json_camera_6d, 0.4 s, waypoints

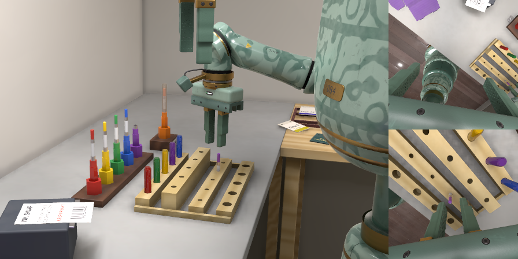R 47 22 1171, -2 96 27, -71 -21 67, 24. L 0 -116 766, -2 96 27, -21 -27 94, 110. Base. Camera 1238, 2 -96 -28
{"right": {"position": [0.047, 0.022, 1.171], "rotation": [-0.700, 0.182, -0.691, -0.714, -0.207, 0.669], "gripper": 0.024}, "left": {"position": [0.000, -0.116, 0.766], "rotation": [-0.978, 0.041, -0.204, -0.207, -0.272, 0.940], "gripper": 0.110}, "base": [0.000, 0.000, 0.000]}

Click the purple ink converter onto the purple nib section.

{"right": {"position": [0.053, 0.079, 1.184], "rotation": [-0.700, 0.186, -0.690, -0.714, -0.207, 0.669], "gripper": 0.024}, "left": {"position": [0.000, -0.116, 0.766], "rotation": [-0.978, 0.041, -0.203, -0.207, -0.272, 0.940], "gripper": 0.110}, "base": [0.000, 0.000, 0.000]}
